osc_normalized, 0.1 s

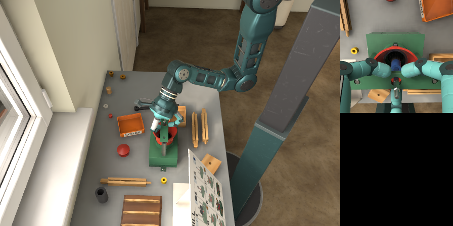R 230 257 184, 9 4 -100, 10 -99 -3, 29, tips 0 -17 135, 15 9 136, -29 17 136. Base. Camera -158 759 1042, 36 -52 -78, -80 -60 3

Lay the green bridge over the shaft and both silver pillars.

[0.000, 0.000, -0.018, 0.000, 0.000, 0.000, 0.81, 0.000, 0.000, 0.000, 0.000, 0.000, 0.000, 0.000, 0.000, 0.000, 0.000, 0.000, 0.000]
